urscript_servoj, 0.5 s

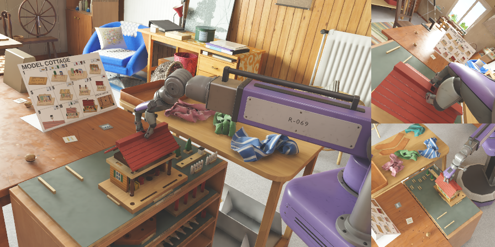R joints -39 90 57 -10 -54 18, 562 402 205, 0 1 -100, 91 41 0, 15, tips 15 33 121, 24 63 123, 6 63 122, -8 28 65, -17 31 57. Torso joints 653. Base. Camera -299 714 692, 80 -42 -43, -42 -90 10
servoj([-0.6821, 1.5766, 0.057, -0.1801, -0.9476, 0.3207])
rq_move(214)
set_thumb([0.015, 0.033, 0.121])
set_index([0.024, 0.063, 0.123])
set_middle([0.006, 0.063, 0.122])
set_ring([-0.008, 0.028, 0.065])
set_little([-0.017, 0.031, 0.057])
set_torso([0.653])
set_base([0.000, 0.000, 0.0000])

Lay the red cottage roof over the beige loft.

servoj([-0.6772, 1.5535, 0.055, -0.1709, -0.9091, 0.3229])
rq_move(254)
set_thumb([0.017, 0.049, 0.115])
set_index([0.023, 0.054, 0.121])
set_middle([0.005, 0.054, 0.119])
set_ring([-0.008, 0.028, 0.063])
set_base([0.000, 0.000, 0.0001])
